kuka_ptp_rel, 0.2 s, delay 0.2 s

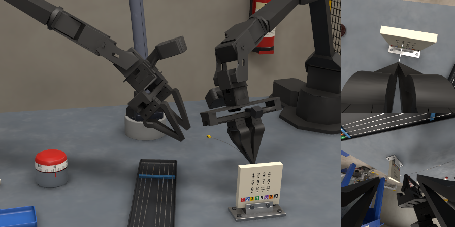R joints 60 5 112 -17 17 15, 328 -46 144, 44 58 -69, -84 54 -8, 66. L joints 60 28 80 -22 67 -114, 373 74 85, 35 8 -93, 0 -100 -9, 0. Camera 1204 -433 532, -86 36 -35, 37 93 2

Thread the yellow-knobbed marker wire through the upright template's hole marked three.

L: PTP_REL {A1 -0.52, A2 0.00, A3 0.00, A4 0.54, A5 -0.16, A6 -2.92}
